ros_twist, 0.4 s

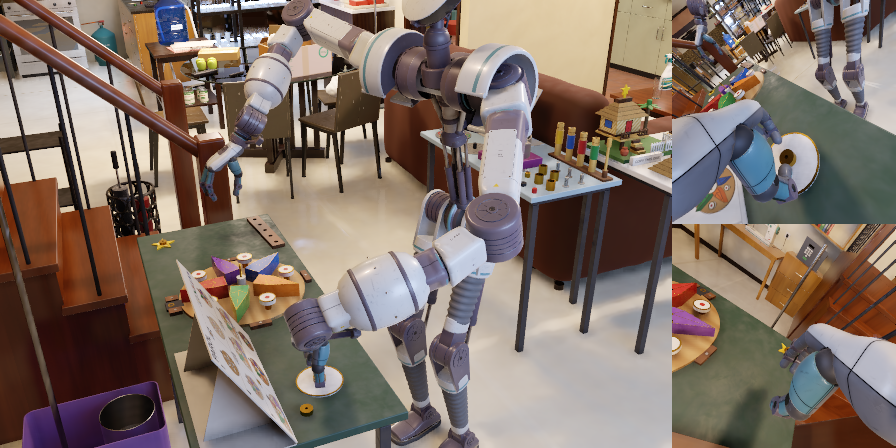R 445 -563 965, 0 0 -100, 95 -32 0, 54, tips 22 21 153, 30 95 155, 5 96 155. L 691 241 824, -1 0 -100, 53 85 0, 24, tips 24 -27 133, 25 -89 135, 8 -54 93. Camera 1435 1262 1819, -56 -70 -43, -77 64 -3

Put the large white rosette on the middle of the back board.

right_twist: {linear: {x: 0.000, y: 0.000, z: 0.000}, angular: {x: 0.00, y: 0.00, z: 0.00}}
right_gripper: {position: 0.055}
right_thumb: {thumb_x: 0.000, thumb_y: 0.000, thumb_z: 0.000}
right_index: {index_x: 0.000, index_y: 0.000, index_z: 0.000}
right_middle: {middle_x: 0.000, middle_y: 0.000, middle_z: 0.000}
left_twist: {linear: {x: 0.000, y: -0.001, z: -0.045}, angular: {x: 0.00, y: 0.00, z: 0.00}}
left_gripper: {position: 0.016}
left_thumb: {thumb_x: 0.001, thumb_y: -0.013, thumb_z: -0.002}
left_index: {index_x: 0.003, index_y: 0.018, index_z: -0.004}
left_middle: {middle_x: 0.000, middle_y: -0.002, middle_z: -0.007}
